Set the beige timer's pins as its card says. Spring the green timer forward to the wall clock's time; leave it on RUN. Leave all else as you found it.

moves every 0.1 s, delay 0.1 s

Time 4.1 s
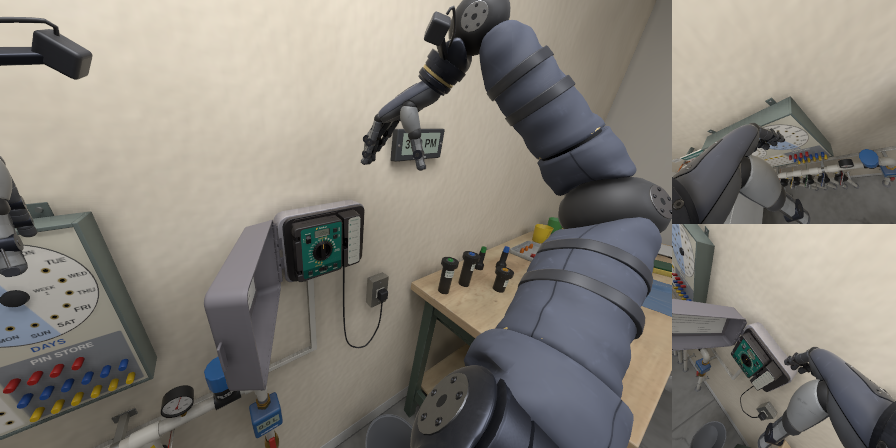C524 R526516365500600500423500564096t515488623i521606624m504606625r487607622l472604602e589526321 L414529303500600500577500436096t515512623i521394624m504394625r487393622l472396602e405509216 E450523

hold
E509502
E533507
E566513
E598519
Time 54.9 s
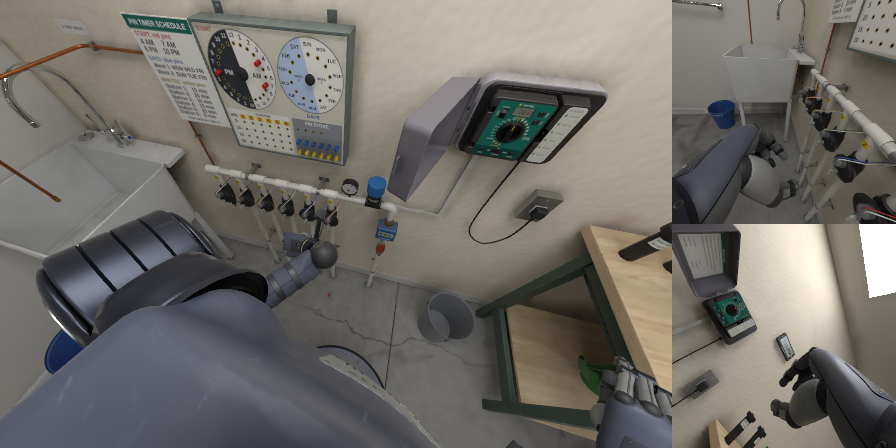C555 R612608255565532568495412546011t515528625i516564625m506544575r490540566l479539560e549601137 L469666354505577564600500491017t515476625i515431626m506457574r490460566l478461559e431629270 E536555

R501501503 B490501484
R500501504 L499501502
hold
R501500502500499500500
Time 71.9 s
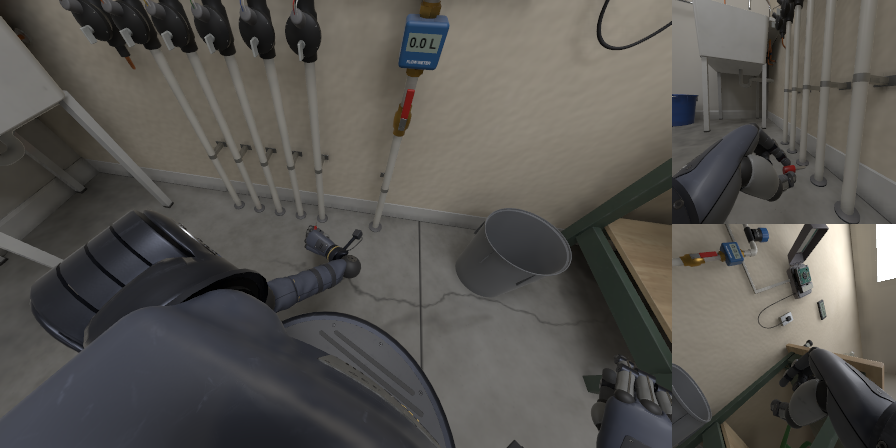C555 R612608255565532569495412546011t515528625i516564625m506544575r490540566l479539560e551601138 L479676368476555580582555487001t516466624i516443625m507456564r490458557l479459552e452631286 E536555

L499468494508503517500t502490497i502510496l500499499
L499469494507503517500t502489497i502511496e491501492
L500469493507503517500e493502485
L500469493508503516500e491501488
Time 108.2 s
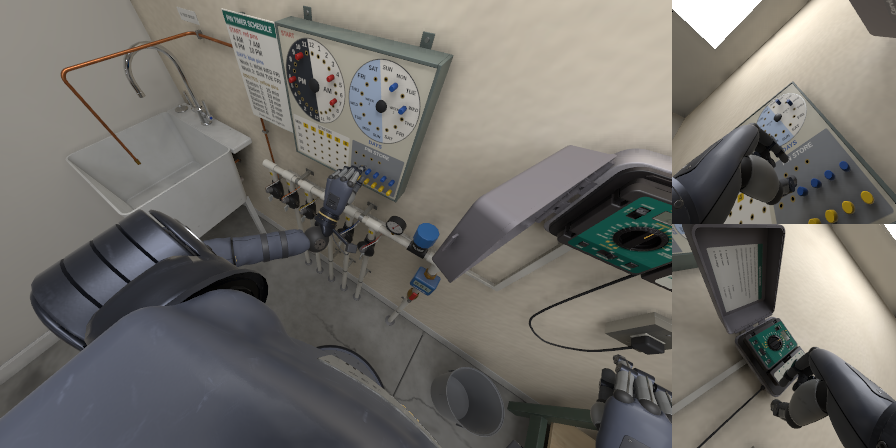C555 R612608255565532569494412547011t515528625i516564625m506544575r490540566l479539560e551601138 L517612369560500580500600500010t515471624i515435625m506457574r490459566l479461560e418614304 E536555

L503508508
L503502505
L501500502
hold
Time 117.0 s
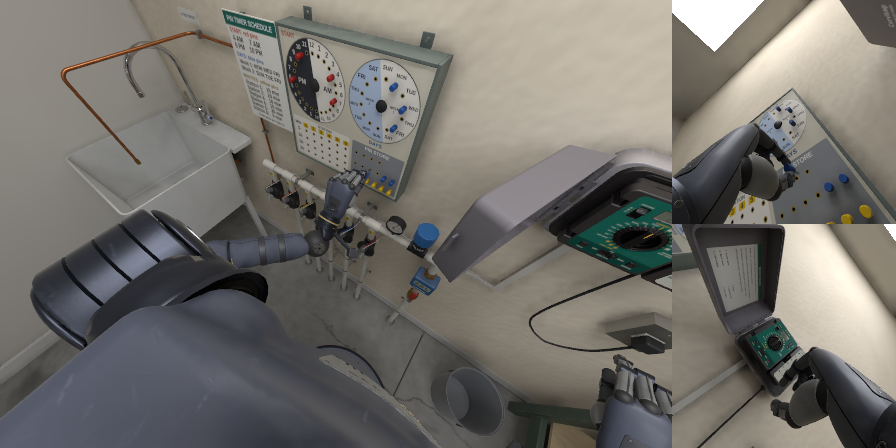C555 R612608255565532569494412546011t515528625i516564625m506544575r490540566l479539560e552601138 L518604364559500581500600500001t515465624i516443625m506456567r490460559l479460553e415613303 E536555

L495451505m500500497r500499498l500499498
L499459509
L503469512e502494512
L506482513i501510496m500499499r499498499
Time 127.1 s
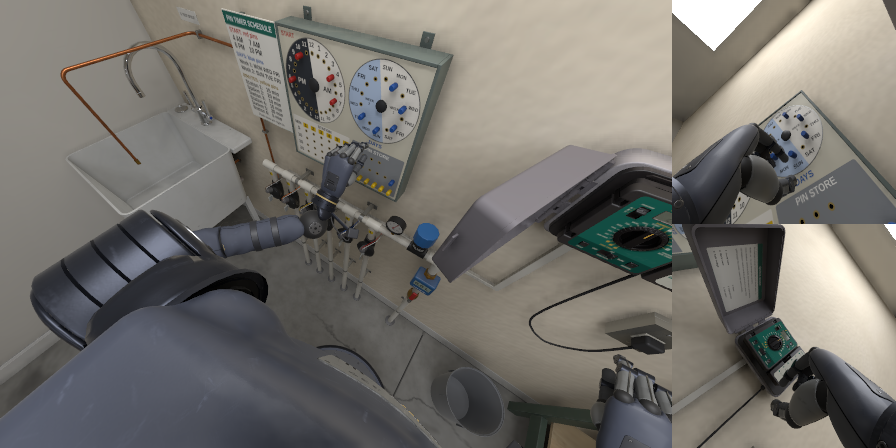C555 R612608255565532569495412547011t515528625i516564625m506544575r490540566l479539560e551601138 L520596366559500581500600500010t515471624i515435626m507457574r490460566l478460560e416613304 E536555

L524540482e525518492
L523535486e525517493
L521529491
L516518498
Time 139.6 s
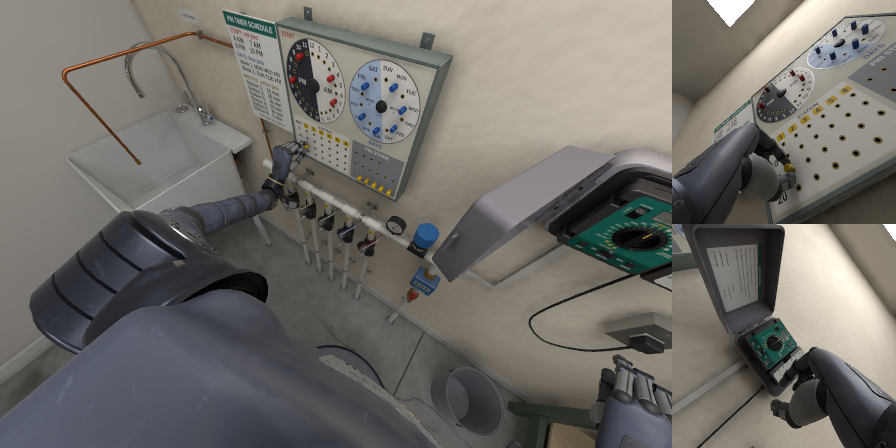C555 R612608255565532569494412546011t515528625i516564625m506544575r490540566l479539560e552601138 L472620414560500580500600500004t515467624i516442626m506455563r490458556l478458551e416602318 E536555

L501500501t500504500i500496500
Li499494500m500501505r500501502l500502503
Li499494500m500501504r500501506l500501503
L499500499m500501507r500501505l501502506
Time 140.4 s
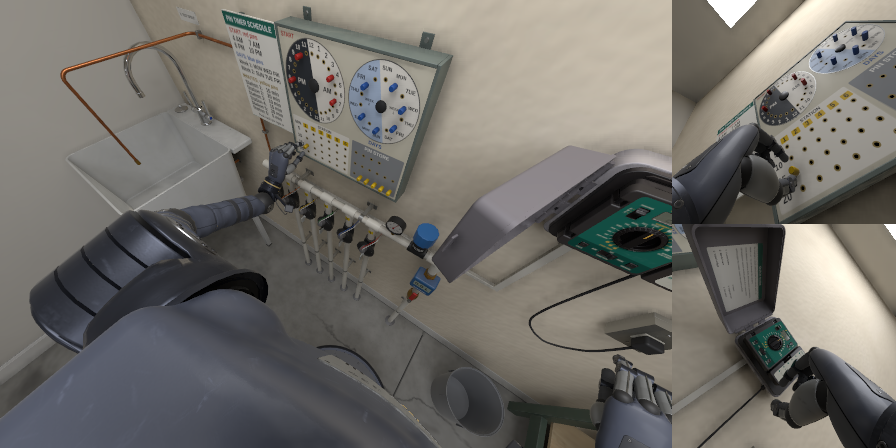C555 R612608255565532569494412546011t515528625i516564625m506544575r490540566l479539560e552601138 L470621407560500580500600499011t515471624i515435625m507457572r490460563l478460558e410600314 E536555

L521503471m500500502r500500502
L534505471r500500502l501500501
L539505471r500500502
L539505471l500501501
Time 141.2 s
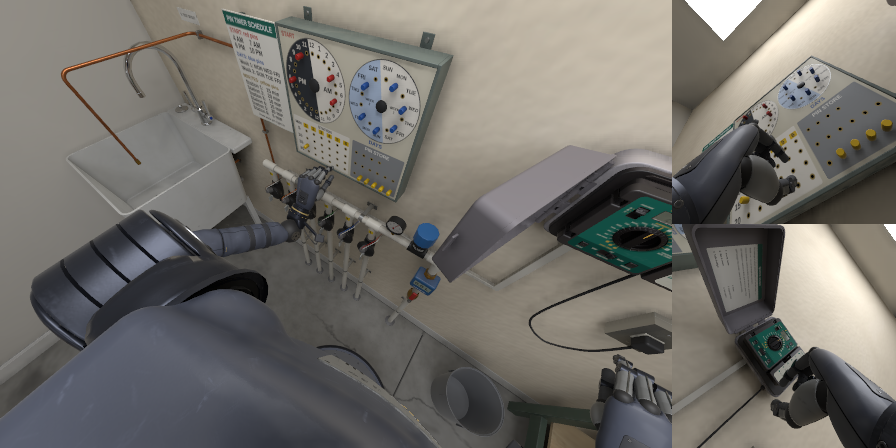C555 R612608255565532569494412546011t515528625i516564625m506544575r490540566l479539560e552601138 L497624383559500581500600500010t515471624i515435625m507457574r490460566l478461560e412608307 E536555

L533504478
L528503486
L520502495
L513501501
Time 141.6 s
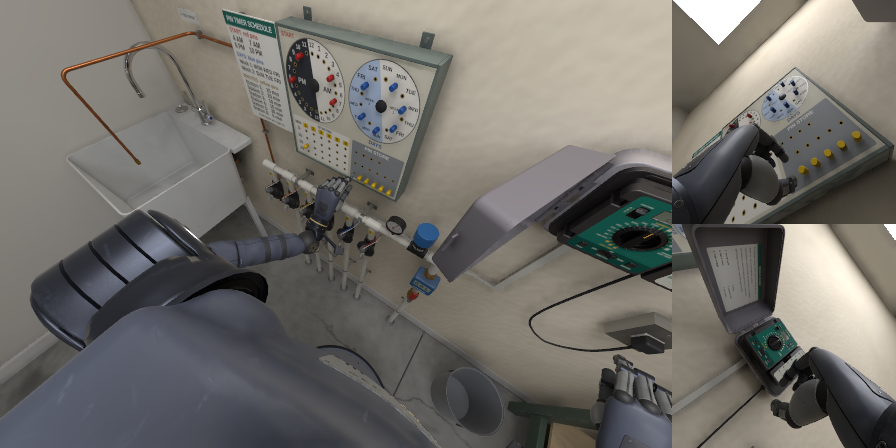C555 R612608255565532569495412546011t515528625i516564625m506544575r490540566l479539560e551601138 L511626375559500580500600500010t515471624i515435625m507457574r490460566l478461560e420616304 E536555

L506500503
hold
L499500500
hold
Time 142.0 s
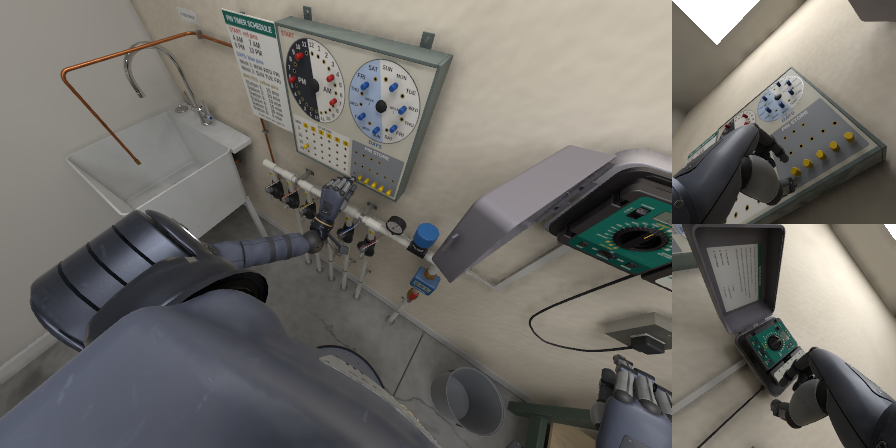C555 R612608255565532569495412546011t515528625i516564625m506544575r490540566l479539560e551601138 L513626376560500580500600500010t515471624i515435625m507457574r490460566l478461560e422616304 E536555

L500500501
L503500505
L507500509
L508500509
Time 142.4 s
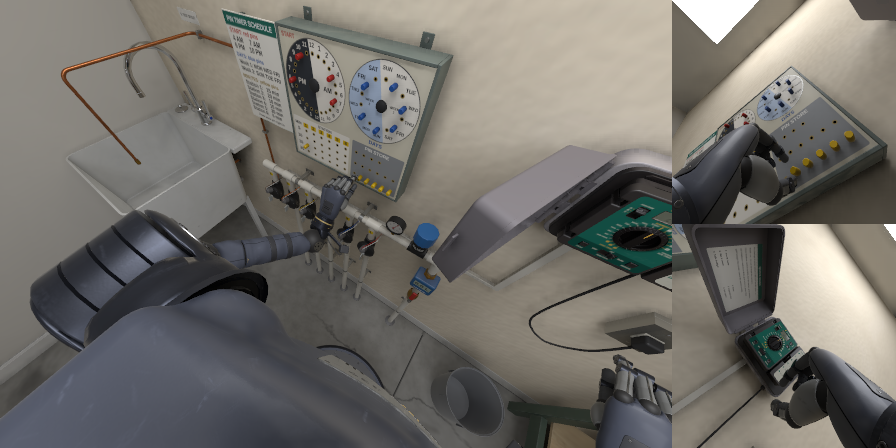C555 R612608255565532569494412546011t515528625i516564625m506544575r490540566l479539560e552601138 L514626378560500580500600500010t515471624i515435625m507457574r490460566l478461560e423616305 E536555

L506500508500500501500t500496500i500504500
L504500505i500505500
L502500503t500496500i500505500
Lt500496500i501505500
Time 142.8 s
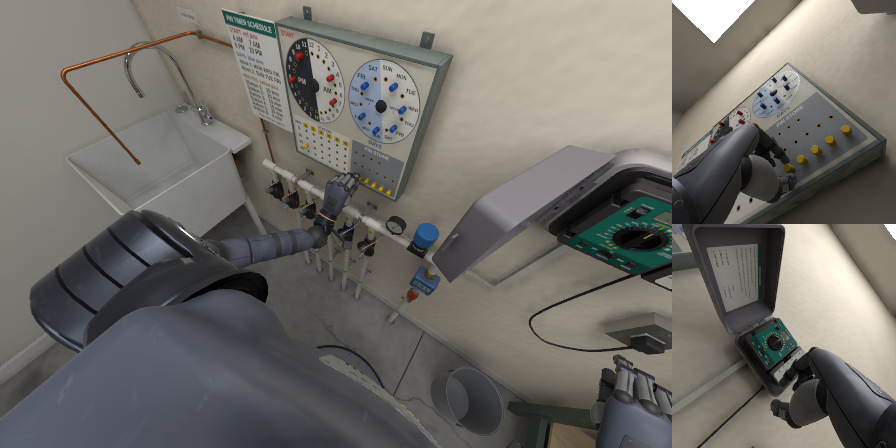C555 R612608255565532569494412546011t515528625i516564625m506544575r490540566l479539560e551601138 L516626380560500580499600500004t515468624i515440626m507457574r490460566l478461560e426617306 E536555

Lt500496500i501505500
Lt500496500i500502500
Lt500497499i500505498
L499500499t500493498i501509497m500500498r500500498l501500498
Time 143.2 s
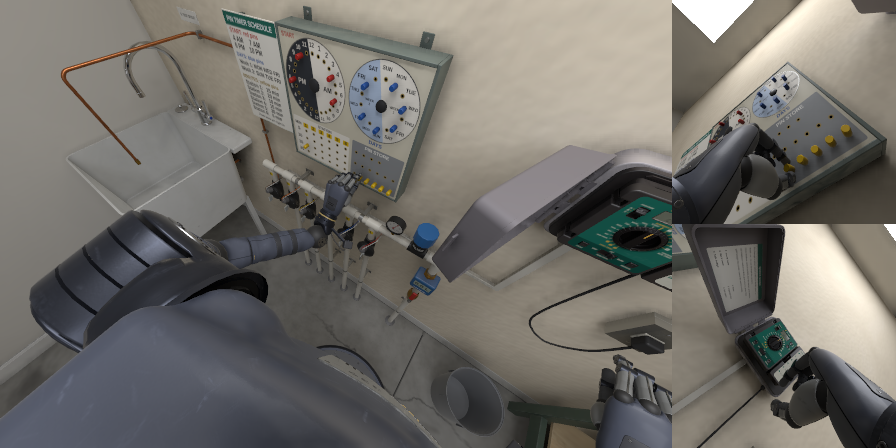C555 R612608255565532569494412546011t515528625i516564625m506544575r490540566l479539560e551601138 L516626380560500580499600500001t515466625i516442626m507457574r490460566l478461560e426617306 E536555

L497500496t501490496i502512495m500500497r500500497
L494500492t501489496i502511496m500500497r500500497l501499497
L490500487t501488496i502512496m500500497r500500497
L486500484m500500497r500500497l501500498
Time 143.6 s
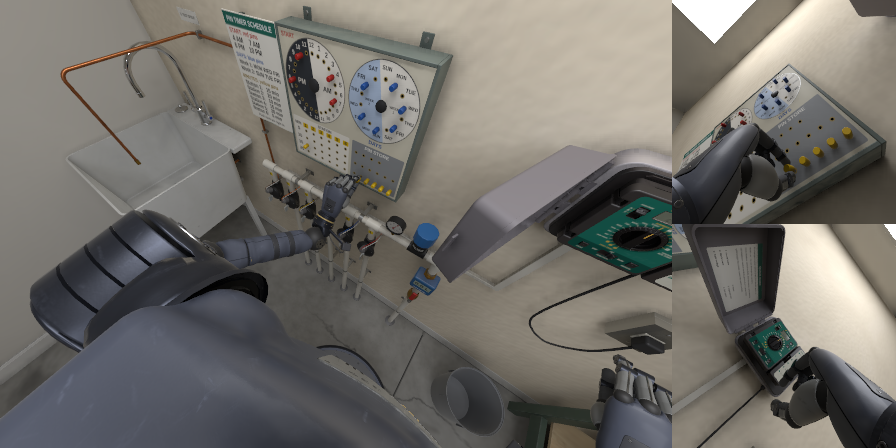C555 R612608255565532569495412546011t515528625i516564625m506544575r490540566l479539560e551601138 L514626377560501580499600500001t515465624i516443625m507457571r490460562l479460556e422616304 E536555

L478500488m500500497r500500497l500500498
L469500496e478487499
L463501511m500500497r500499497l500500498e480483506
L460501525e485483510
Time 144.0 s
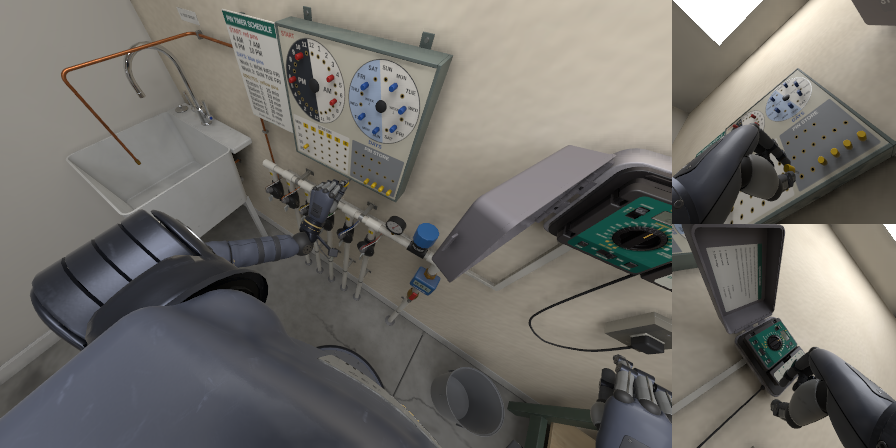C555 R612608255565532569494412546011t515528625i516564625m506544575r490540566l479539560e552601138 L501626376560500580499600500001t515465624i516443625m507456567r490460559l479460554e413611304 E536555

L458502531m500500497r500499498l500499498e488485511
L458501532e490486510
L459500532m500499498r500499498l500499498e494488510
L461500531e497490510
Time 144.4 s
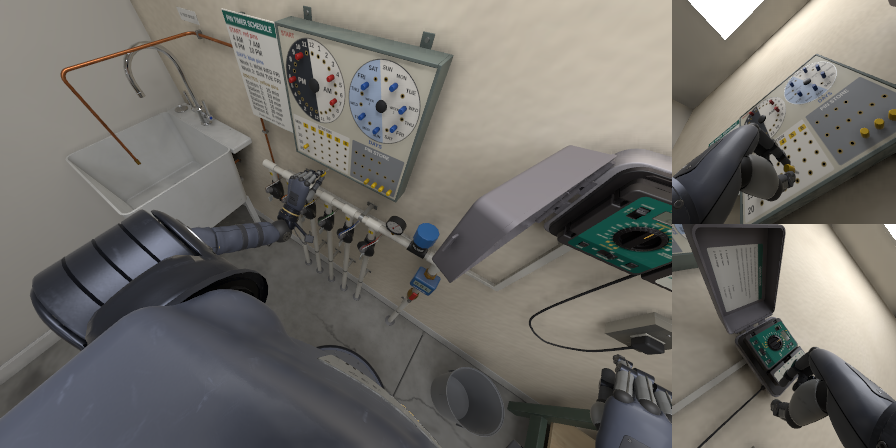C555 R612608255565532569494412546011t515528625i516564625m506544575r490540566l479539560e552601138 L483627389560500580499600500001t515465624i516443625m507456564r490459557l478459552e409605308 E536555

L470501530e503495511
L481501529m500499499r499499500l500499500e508499511
L494501522
L502500514
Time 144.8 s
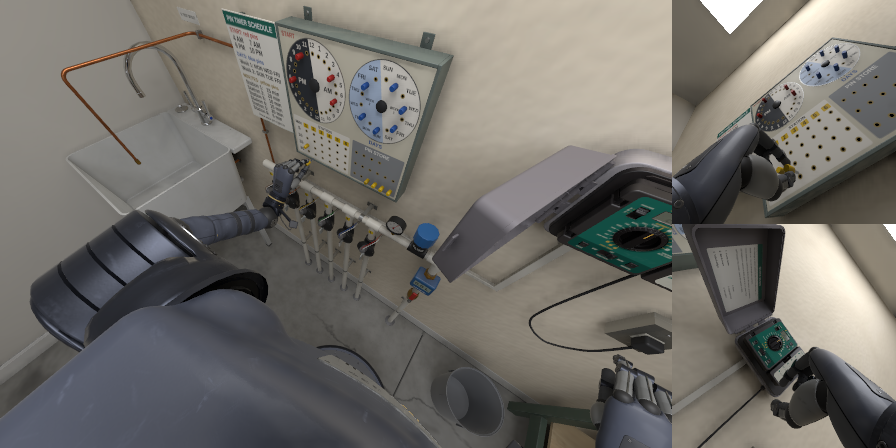C555 R612608255565532569494412547011t515528625i516564625m506544575r490540566l479539560e552601138 L473627400560500580500600500001t515465624i516443625m507455563r490458556l478458551e410603311 E536555

L503500507
hold
hold
hold
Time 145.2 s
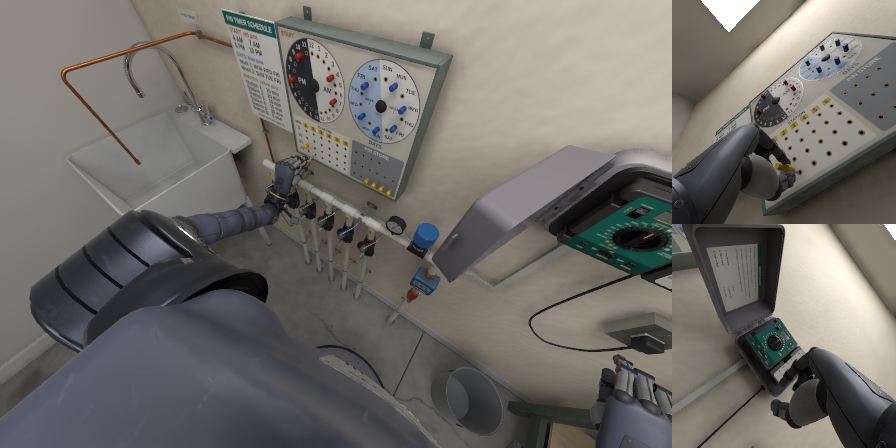C555 R612608255565532569494412546011t515528625i516564625m506544575r490540566l479539560e552601138 L474627403560500580499600500002t515465624i516443625m507454563r490457556l478458551e413604313 E536555

L502498501
L503498502
L503498504
L505500506
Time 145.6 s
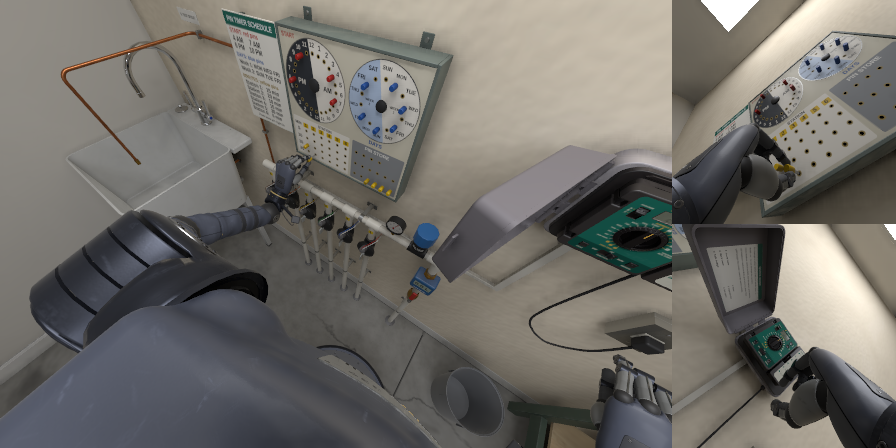C555 R612608255565532569494412546011t515528625i516564625m506544575r490540566l479539560e551601138 L475626404560500580500600500002t515465624i516443625m507454563r490457556l478458551e414604314 E536555

L507500509
L509500511
L507500509
L504500505t501491497i501508497
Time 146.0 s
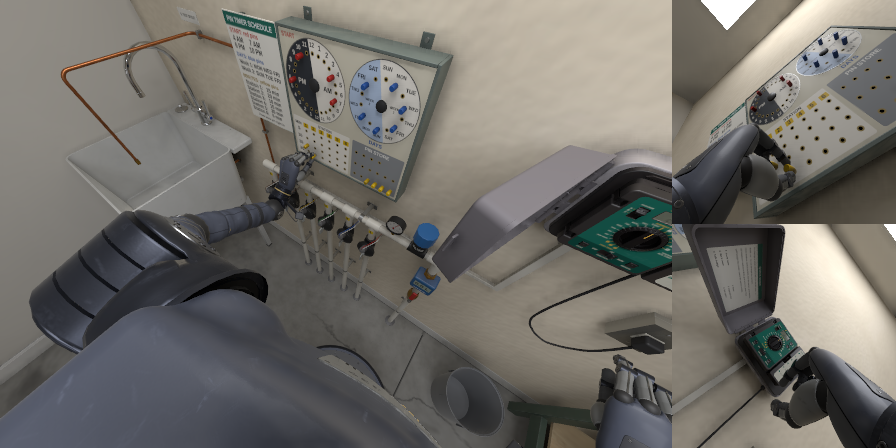C555 R612608255565532569494412547011t515528625i516564625m506544575r490540566l479539560e551601138 L478626408560500580500600500002t515465624i516443625m507454563r490457556l478458551e417605315 E536555

L502500503t500497499i500503499
Lt500501500i500499500
Lt500502500i500498500
Lt500503500i500497500
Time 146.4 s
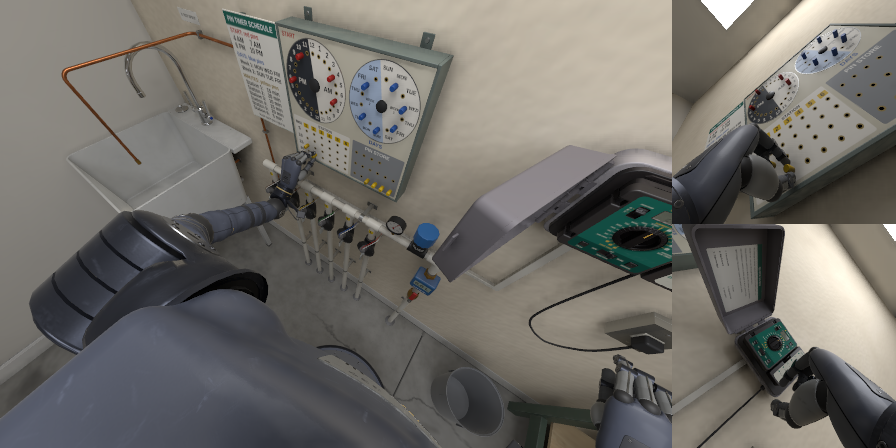C555 R612608255565532569494412546011t515528625i516564625m506544575r490540566l479539560e552601138 L479626409560500580499600500004t515467624i516442626m507454563r490457556l478458551e419606317 E536555

Lt500504500i499496500
Lt500504500i499494500m500501505r500501502l501502502
Lt500502500i499493500m500500505r500502506l500501503
Li499494500m499501505r500500505l501502505
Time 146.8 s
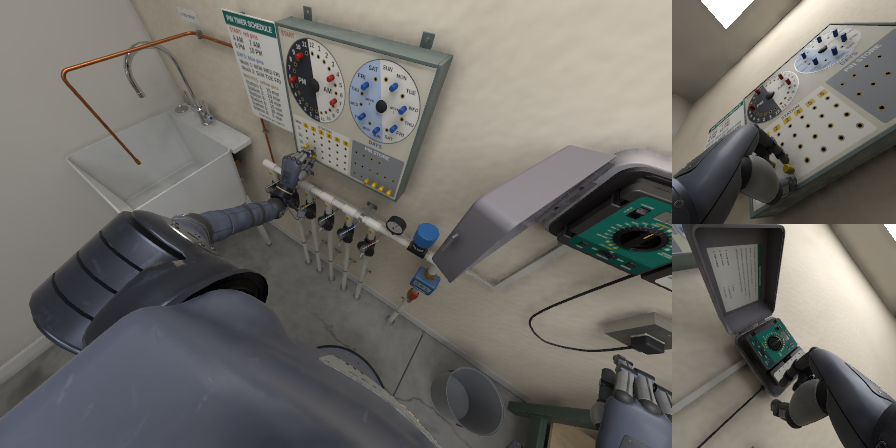C555 R612608255565532569494412546011t515528625i516564625m506544575r490540566l479539560e552601138 L479626409560500580499600500011t515471624i515436625m507455567r490459559l478459553e419606317 E536555

Lm499499503r500500503l500501503
L499500499m500502505r500500502
L494500491t500497500i500502500m500501505r500501504l501501503
L489499482t501492498i501508498m500501501r500501502l501500502
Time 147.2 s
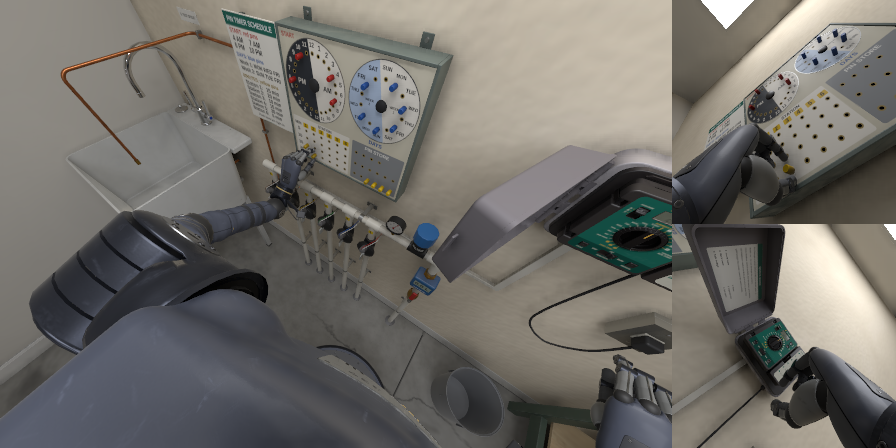C556 R612608255565532569495412547011t515528625i516564625m506544575r490540566l479539560e551601138 L478627407560500580500600500011t515471624i515433625m506457573r490459563l478461557e417605315 E536555

L494499476t501489497i502512497m500500497r500500497l501499498
L504499472t500503501i500499501m500500501r500500502l500500501
L520500471i499495502r500500502l500500502e493502490
L532500472l500500502e500506492
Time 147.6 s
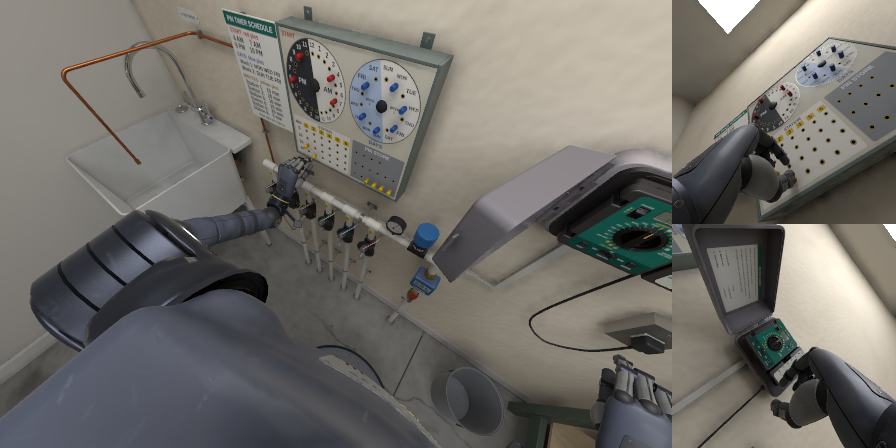C555 R612608255565532569494412546011t515528625i516564625m506544575r490540566l479539560e552601138 L478626397559501580499600500004t515466623i516438625m506457572r490460564l479461558e411604311 E536555

L538500472r500500501l500500501e505510492
L538500471e508513491
L538499471e510514491
L538498472e512514492
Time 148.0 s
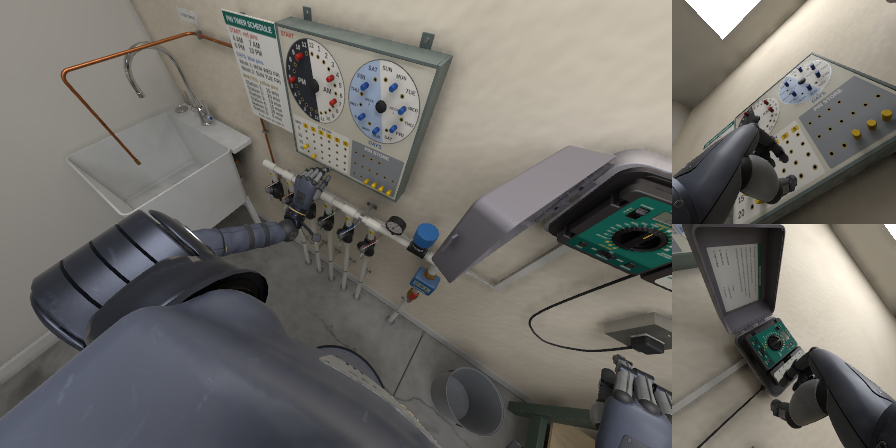C555 R612608255565532569494412546011t515528625i516564625m506544575r490540566l479539560e552601138 L496626384559500581500600500010t515471625i515435626m506457574r490460566l478461559e414610306 E536555

L537499472e513515491
L536499474e515515491
L532500479e516513494
L527499486
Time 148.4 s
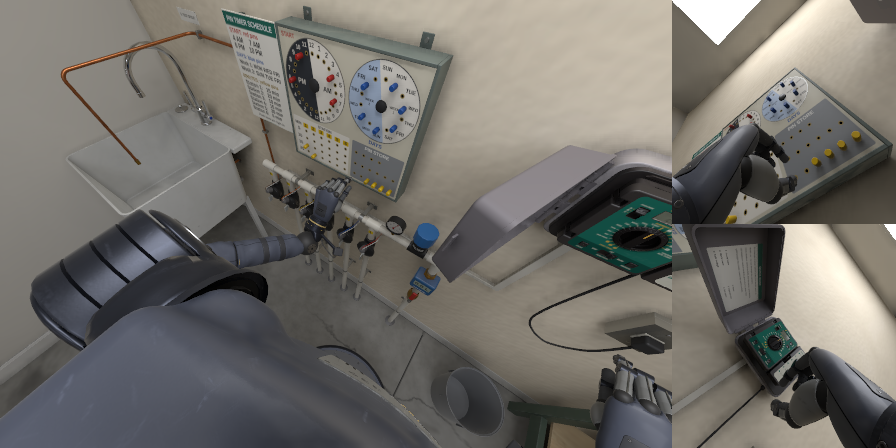C555 R612608255565532569495412546011t515528625i516564625m506544575r490540566l479539560e551601138 L511626374559500581500600500010t515471625i515435626m506457574r490460566l478461559e418615303 E536555

L519499495
L512500502
L505501503
L501500501
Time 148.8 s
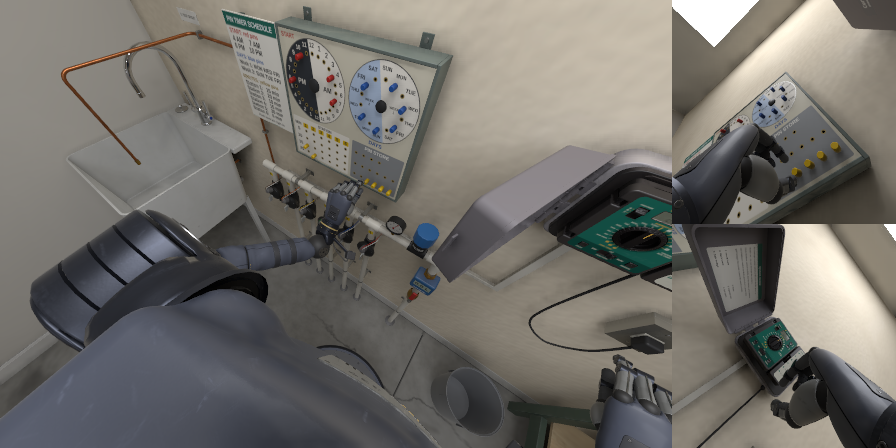C555 R612608255565532569495412546011t515528625i516564625m506544575r490540566l479539560e551601138 L518626372559500580499600500010t515471625i515435626m506457574r490460566l478461559e424618302 E536555

hold
hold
L503500505500500499500
L507501510
L508501511
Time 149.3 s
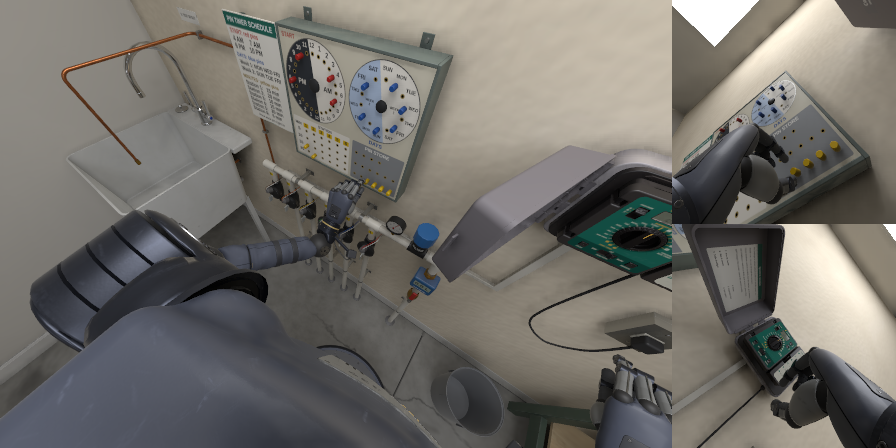C555 R612608255565532569494412546011t515528625i516564625m506544575r490540566l479539560e552601138 L520626374560500580500600500010t515471625i515435626m506457574r490460566l478461559e426619303 E536555

L507500509t500495500i500505500
L504500505t500494500
L502499502t500494500i501506500
Lt500495500i501506500
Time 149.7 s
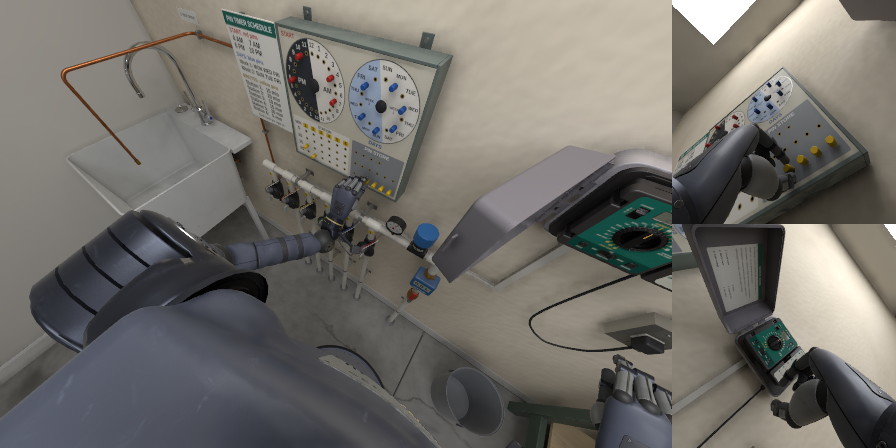C555 R612608255565532569494412546011t515528625i516564625m506544575r490540566l479539560e551601138 L522626377560500580500600500002t515466625i516440626m506457574r490460566l478461559e429619305 E536555

Lt500500499
Lt500495498i500504498
Lt501490497i501508497m500500497r500500497l501500498
L499500500t502486496i502510496
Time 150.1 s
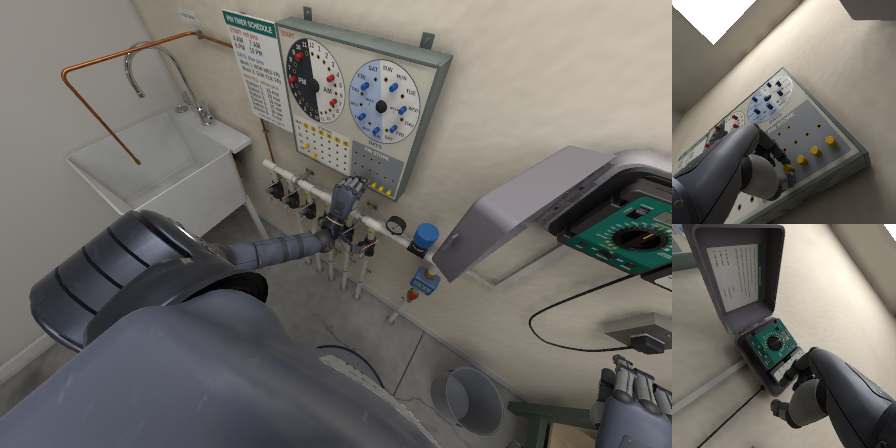C555 R612608255565532569494412546011t515528625i516564625m506544575r490540566l479539560e551601138 L522626377560500580500600500001t515465624i516442626m506456573r490460565l479461559e429619305 E536555

L497500496m500500497r500500497l501499497
L494500492t501488496i502511496m500500497r500500497
L490500487m500500497l501500498
L486500484m500500497r500500497l500500498
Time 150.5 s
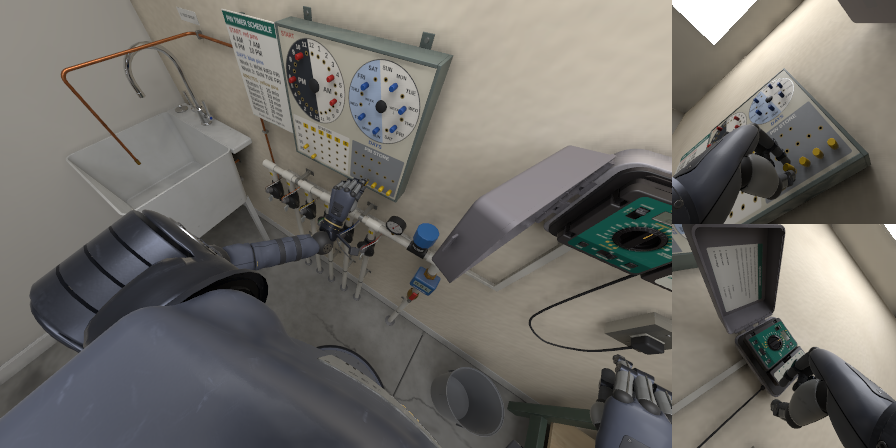C555 R612608255565532569495412546011t515528625i516564625m506544575r490540566l479539560e551601138 L519626373560500580500600500000t515464624i516442626m506456569r490460561l479460556e425619303 E536555

L478497488
L470494496m500500497r500499497l500500498e474486499
L464491510e473480506
L460488524m500500497r500499498l500499498e475478511
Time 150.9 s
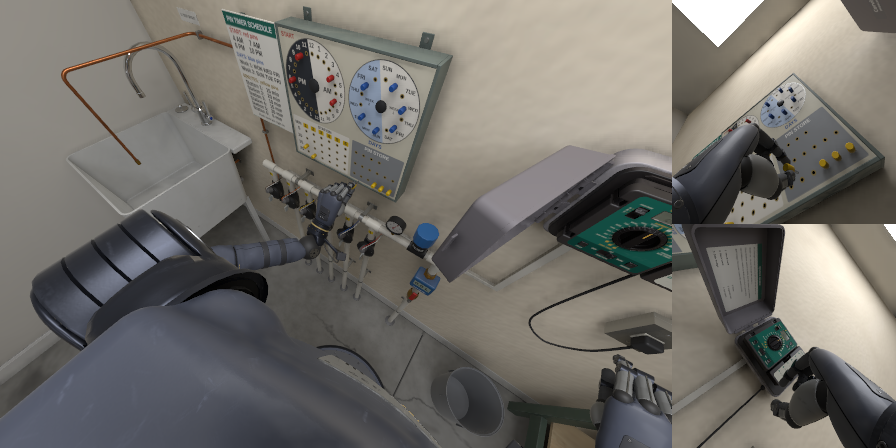C555 R612608255565532569494412546011t515528625i516564625m506544575r490540566l479539560e552601138 L507624372560500580500600500000t515464624i516442626m507456566r490459558l479460553e415613302 E536555

L459487530e477477512
L460487531e480477511
L460486531m500499498r500499499l500499499e483477511
L461487530e486478510
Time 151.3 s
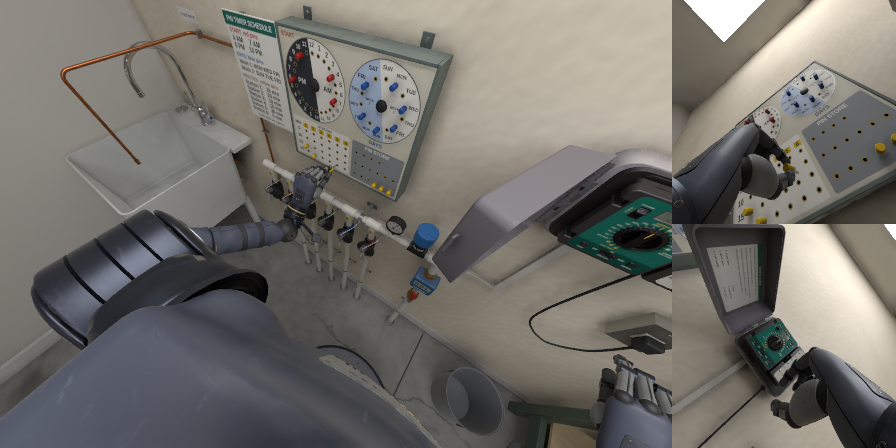C555 R612608255565532569494412546011t515528625i516564625m506544575r490540566l479539560e551601138 L489617385560500580500600500000t515464624i516442626m507456563r490458557l478459552e406602307 E536555

L470489530e493484510
L482492528
L494495522
L502498514
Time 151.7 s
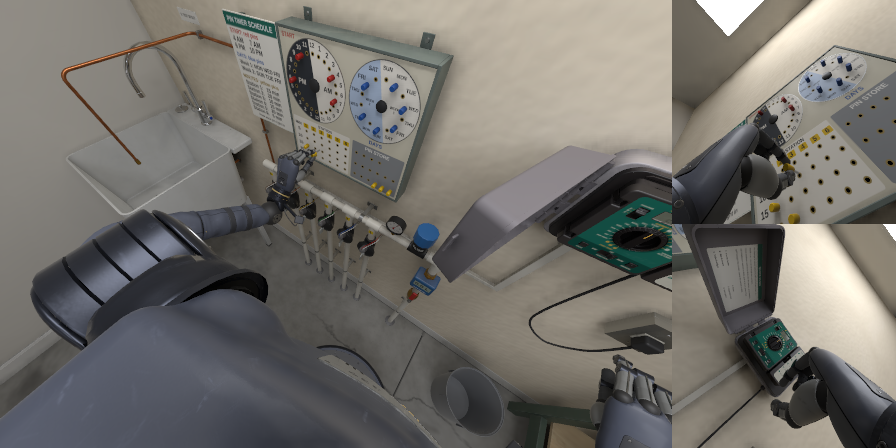C555 R612608255565532569494412546011t515528625i516564625m506544575r490540566l479539560e552601138 L480614396560500580500600500000t515464624i516442626m507455562r490458557l478458551e404598310 E536555

L504499506
L502500502
hold
hold
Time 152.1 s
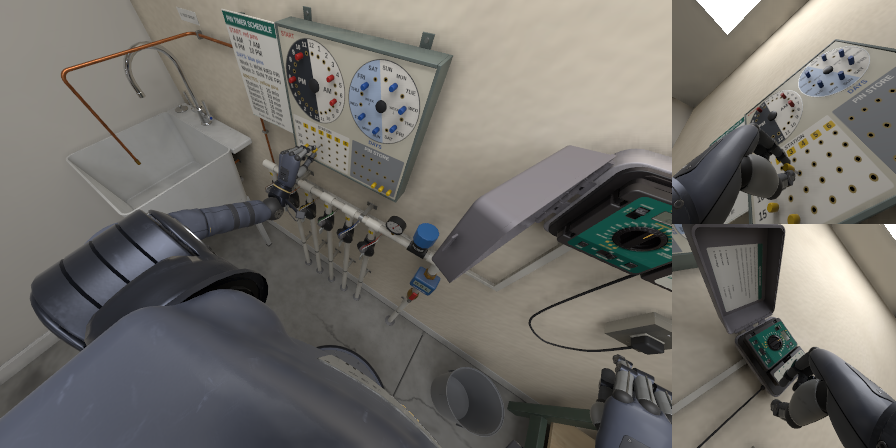C555 R612608255565532569494412546011t515528625i516564625m506544575r490540566l479539560e551601138 L481614399560500580500600500000t515464624i516442626m507455562r490458557l478458551e406599312 E536555

hold
L501500500
L503499503
L505499506
L508500509
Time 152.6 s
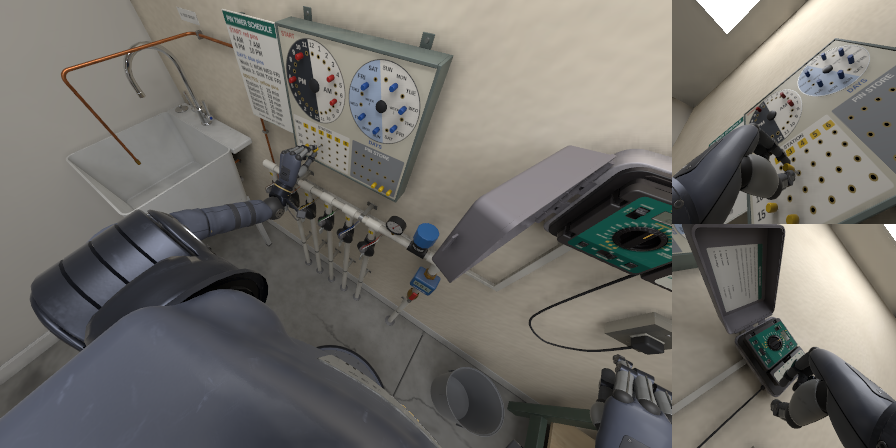C555 R612608255565532569494412546011t515528625i516564625m506544575r490540566l479539560e552601138 L482614400560500580500600500000t515464624i516442626m507455562r490458557l478458551e407600312 E536555

L509501511t502489497r499499499
L507500509
L504500506t502492498i501509497
L502500503t500497499i500503499r501500500
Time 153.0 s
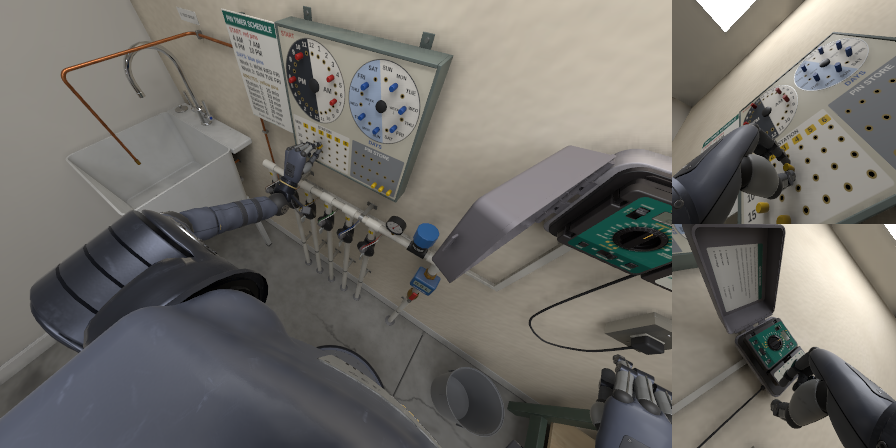C556 R612608255565532569495412547011t515528625i516564625m506544575r490540566l479539560e551601138 L485614404560500580500600500001t516464624i516442625m507455562r490457556l478458551e410601314 E536555

Lt499500500i500499500
Lt499502500i500498500
Lt500503500i500497500
Lt500504500i499496500
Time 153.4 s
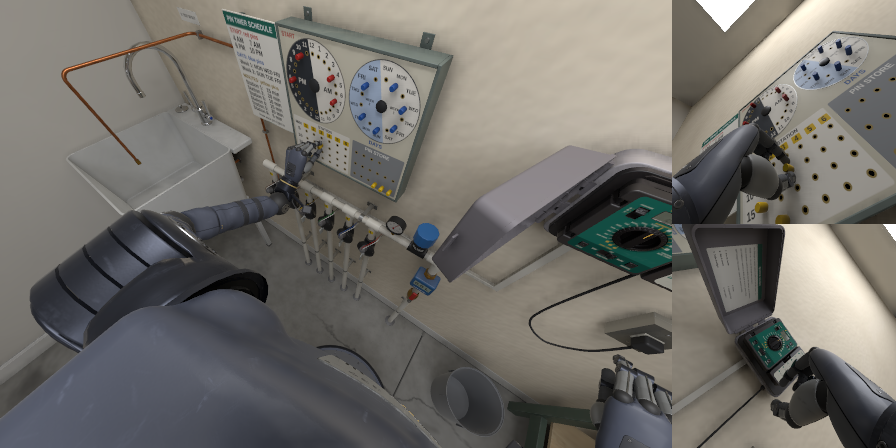C555 R612608255565532569494412546011t515528625i516564625m506544575r490540566l479539560e552601138 L485614404560500580500600500004t515466625i516440626m507455562r491457556l478458551e411602314 E536555

Lt500504500i499495500m500501505r499500503l500502504
Lm500501504r499501504l500501503
Lm500501507r500502507l501502506
L499500499m500500504l501501504
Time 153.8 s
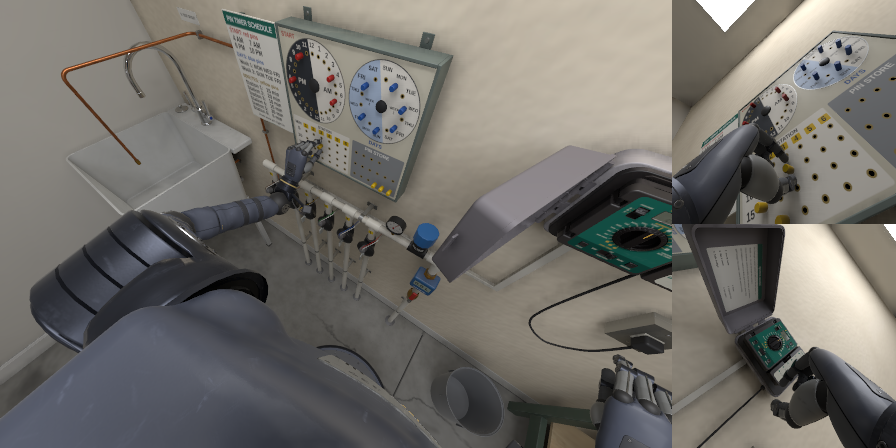C555 R612608255565532569494412546011t515528625i516564625m506544575r490540566l479539560e552601138 L485614404560500580500600500010t515471625i515435626m507456566r490458560l478460554e411602314 E536555

L494500491i500501500r500500503l501501504
L489500482m500500502r500500502
L493502476r500500502
L504504473m499500502l500500501
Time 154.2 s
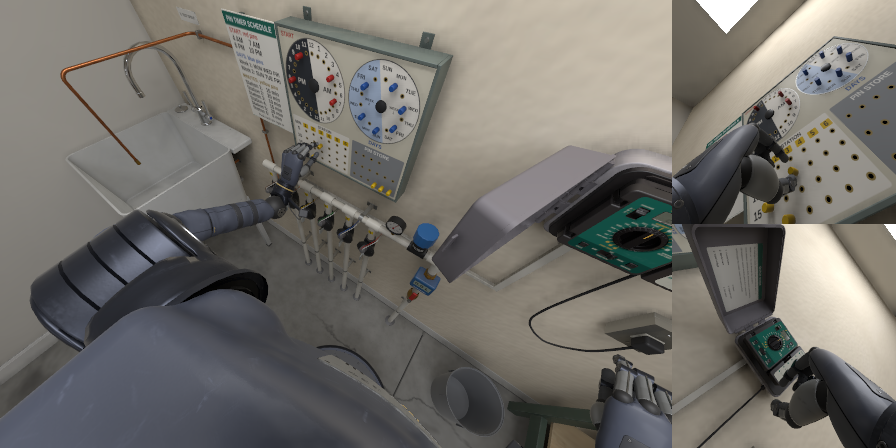C555 R612608255565532569494412546011t515528625i516564625m506544575r490540566l479539560e551601138 L482614399560500580500600500010t515471625i515435626m507457571r490459565l479461559e408600312 E536555

L519507472m499500502r500501501e500507492
L532510472m500500502e509514493
L537511473m500500502
L537511473
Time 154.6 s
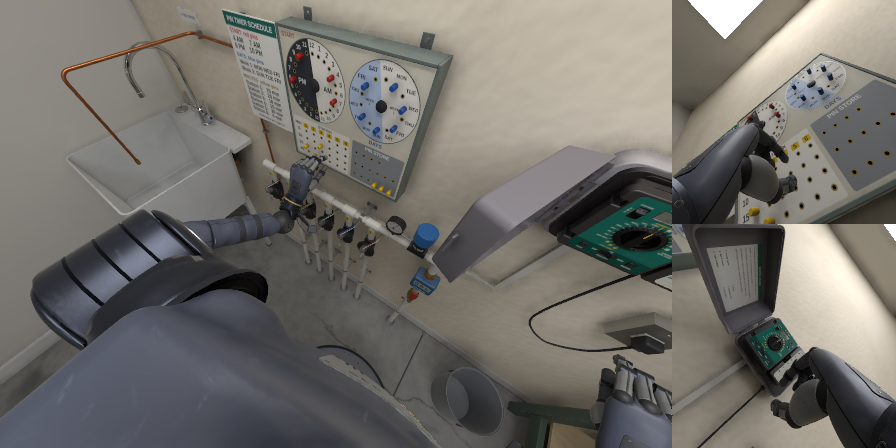C555 R612608255565532569494412546011t515528625i516564625m506544575r490540566l479539560e552601138 L492618387559500580500600500010t515471625i515435626m506457573r490460566l479461560e407603308 E536555

L537511472
L537510472
L536510473
L535510474e521517492
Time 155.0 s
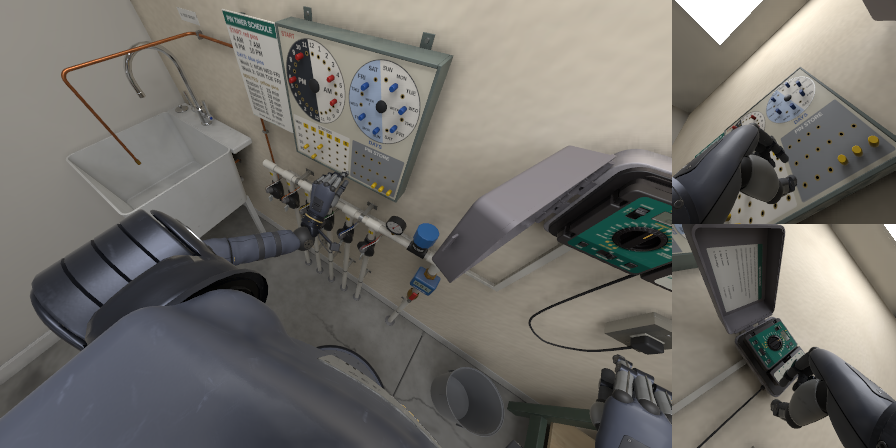C555 R612608255565532569494412546011t515528625i516564625m506544575r490540566l479539560e552601138 L508622375559500581500600500010t515471625i515435626m506457574r490460566l479461560e415613303 E536555

L532508480e520514495
L526507487e519512497
L518504495
L511502501
